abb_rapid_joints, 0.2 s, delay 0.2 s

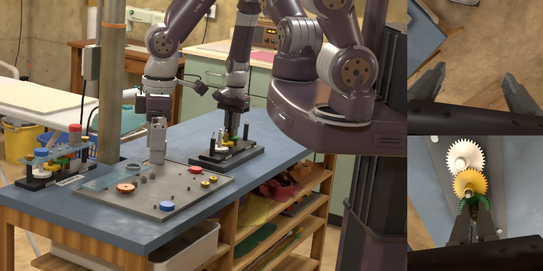R joints 79 60 9 96 0 15 49, 137 -582 92, 0 0 -100, 78 -62 0, 14. L joints 1 23 22 100 0 35 -1, 444 192 275, 0 0 -100, 0 100 0, 94. Torso joints 895. Base. Camera 551 1513 712, -15 -95 -29, -99 13 8
T_ROB_R: MoveAbsJ [79.0,60.4,9.3,95.8,0.0,14.6,49.5], vmax, fine, tool0;
T_ROB_R: g_MoveTo 13.8;
T_ROB_L: MoveAbsJ [0.8,23.4,22.0,99.7,0.1,34.9,-0.9], vmax, fine, tool0;
T_ROB_L: g_MoveTo 94.0;
Set_torso [895.4];
Set_base [0.0,0.0,0.0];

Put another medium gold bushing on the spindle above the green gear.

T_ROB_R: MoveAbsJ [79.0,60.6,9.4,95.7,-0.3,14.4,49.8], vmax, fine, tool0;
T_ROB_R: g_MoveTo 23.8;
T_ROB_L: MoveAbsJ [0.7,23.4,22.0,99.7,0.0,35.0,-0.8], vmax, fine, tool0;
Set_base [-0.1,0.0,0.0];
